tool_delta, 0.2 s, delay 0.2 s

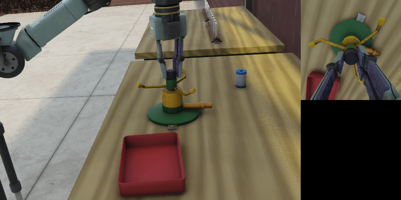R 30 298 851, 0 100 0, 96 0 27, 26. Base. Camera 431, -3 41 91, 100 8 0

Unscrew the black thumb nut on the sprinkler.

R499501500499500500510
